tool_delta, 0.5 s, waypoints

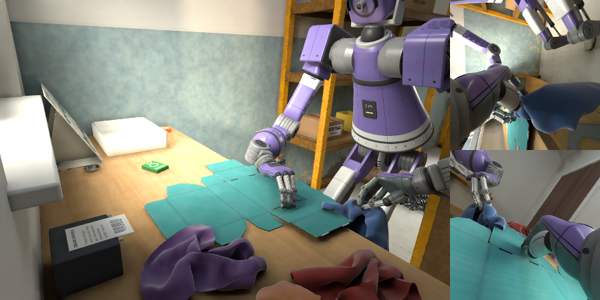R 191 398 705, 20 76 -61, 24 -65 -73, 0, tips 13 48 122, 17 56 126, 3 50 124, -13 51 122. L 380 386 660, -68 73 -2, 4 0 -100, 0, tips 1 -43 122, 20 -44 123, 10 -54 129, -13 -47 122. Base. Camera 1155, 1 33 94, 100 -2 0

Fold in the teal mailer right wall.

R500499501502500499500t505525487i503480492m501493496r500501500 L519509566498475498500t518471487i498513492m495517491r500500500 B500500500
